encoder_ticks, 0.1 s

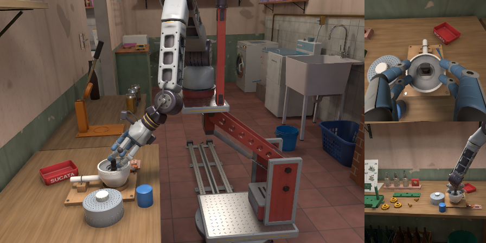R joints -73 50 106 -83 44 -124, 552 515 130, 72 0 -69, 0 -100 0, 57, tips 19 -37 147, 18 37 147, -18 37 147, -18 -37 147. Torso joints 529. Camera 391 1418 577, -6 -93 -35, -100 8 -3
1221,2615,3258,1099,2546,642,57,19,-37,147,18,37,147,-18,37,147,-18,-37,147,529

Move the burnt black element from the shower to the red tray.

1220,2620,3256,1098,2546,646,56,19,-35,147,18,35,147,-18,35,147,-18,-35,147,529
